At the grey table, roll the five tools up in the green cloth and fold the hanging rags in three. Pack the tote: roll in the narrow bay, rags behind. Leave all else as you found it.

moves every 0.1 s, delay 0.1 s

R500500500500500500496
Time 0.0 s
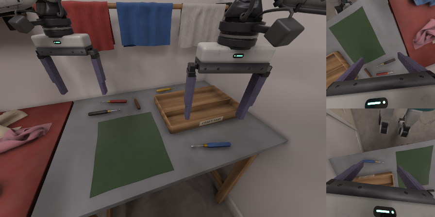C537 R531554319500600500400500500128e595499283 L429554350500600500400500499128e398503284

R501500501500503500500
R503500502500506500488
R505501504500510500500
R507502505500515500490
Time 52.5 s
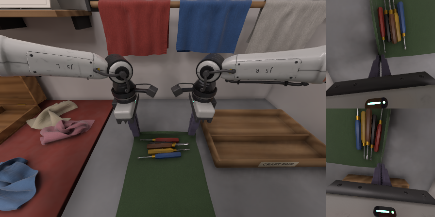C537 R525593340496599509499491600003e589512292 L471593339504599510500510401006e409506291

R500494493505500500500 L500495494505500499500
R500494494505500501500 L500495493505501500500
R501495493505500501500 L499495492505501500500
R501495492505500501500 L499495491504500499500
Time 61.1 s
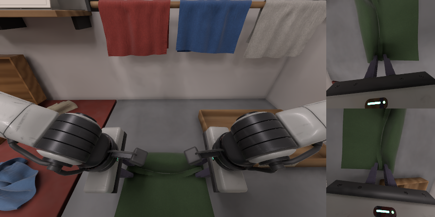C537 R525598306489594532499468595022e603507282 L471598306510594532500533405021e400496280

hold
hold
hold
hold
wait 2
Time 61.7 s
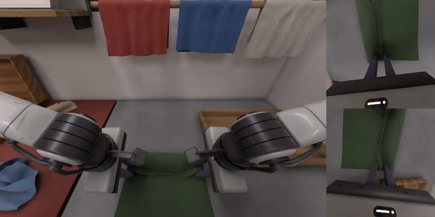C537 R525598306489594532499468595022e603507282 L471598306510594532500533405021e400496280

hold
hold
hold
hold
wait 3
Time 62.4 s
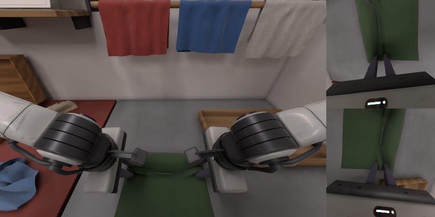C537 R525598306489594532499468595022e603507282 L471598306510594532500533405021e400496280

hold
hold
hold
hold
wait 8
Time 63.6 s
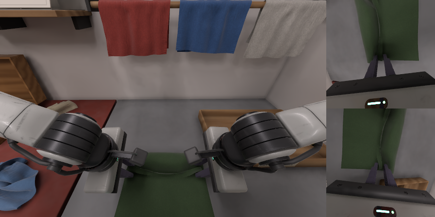C537 R525598306489594532499468595022e603507282 L471598306510594532500533405021e400496280

hold
hold
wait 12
R500499500 L499499499
R502493497 L499493496
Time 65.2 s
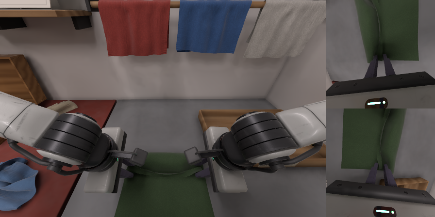C537 R525598306489594532499468595022e603507282 L471598306510594532500533405021e400496280

R503484494500500500504e503489490 L499484494499500500503
R501475493499500500500 L495475494498500500500
R499470497497501499513 L490471497497499501506
R494471507493501498500 L485473504494499501500
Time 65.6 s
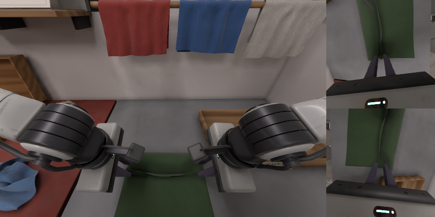C537 R526591304489594531499469595023e604503278 L470591304510595531500531405021e396494276

R489475515489501497511 L480477510492500501500
R484480520487500497500 L475482514491500502500e482506487
R482485521487500497511 L473485516491500502500e487506491
R481492522487500498500 L472488517492500502500
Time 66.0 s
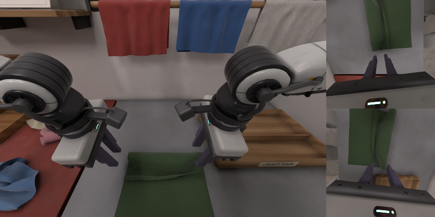C537 R521579310493599515499485599056e595500283 L460580308508598519500519402027e386496268

R479497524488500498510 L471490517493499503503
R478500526489500498500 L470491518494499503500
R478501526490501498509 L470491518494500503500
R478501526491501498500 L470493518495500503500
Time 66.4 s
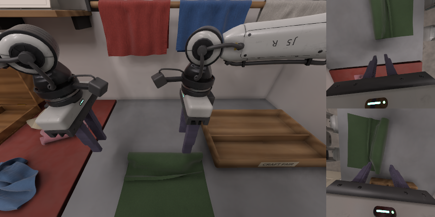C537 R513578319497600497499503600068e583503291 L449576315505599509501509400027e383499267

R478501526492500498506 L471495518496500503500
R480502524494500499500 L473496516497500503500e500501501
R483502520495500499500 L476497514497499503500e501499501
R487502515497500499500 L482498511e501501502
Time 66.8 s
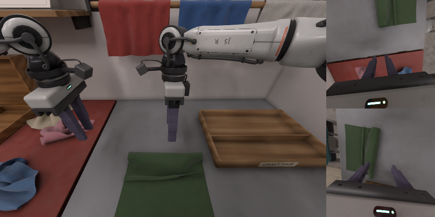C537 R503578330499599484499516599083e565509298 L436573322502600502500502400030e382501267

R490502511498500500500 L487500509499500501500e500501501
R495501507 L492500505e501500501
R498500503500500500503 Le501500501
hold
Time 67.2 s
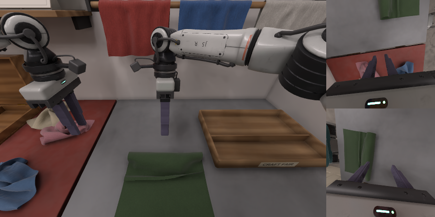C537 R499579335500598479499521598083e556512300 L430573326500600500500500400030e383501268

hold
hold
hold
hold
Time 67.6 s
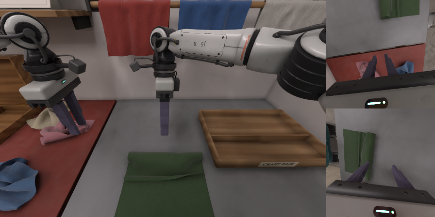C537 R498579335500598479499521598086e555513300 L430573326500600500501500400030e382501268

B495500500
B483500500
B468500499
B460500499
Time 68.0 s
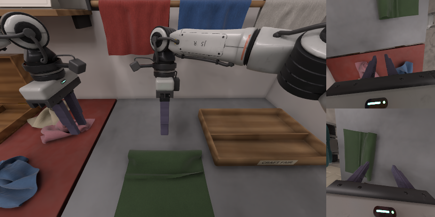C537 R499579335500598479499521598086e555512299 L430573326500600500501500400030e383501267

B463500500
B477500500
hold
hold
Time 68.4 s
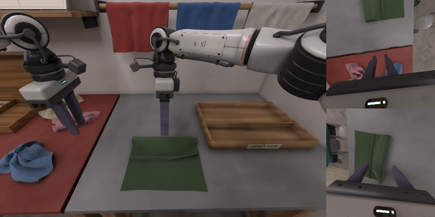C536 R498579335500598480499520598086e555513300 L430572326500600500501500400030e382501268

hold
hold
hold
hold
